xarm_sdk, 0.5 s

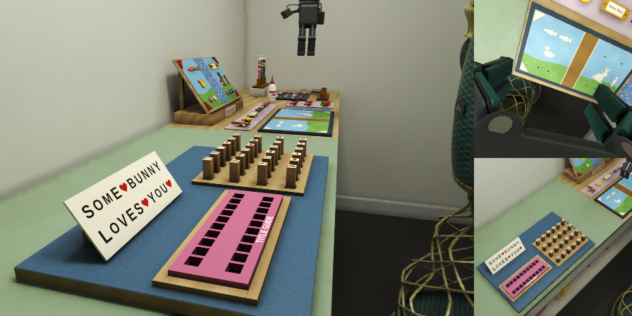R 585 -260 1007, 0 0 -100, 3 -100 0, 112. Camera 547 972 1036, 20 -93 -30, -98 -21 1
arm.set_servo_cartesian([584.8, -259.9, 1006.8, -180.0, 0.0, 1.5])
arm.set_gripper_position(849)

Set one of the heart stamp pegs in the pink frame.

arm.set_servo_cartesian([636.8, -185.6, 963.0, -177.8, -3.1, 23.5])
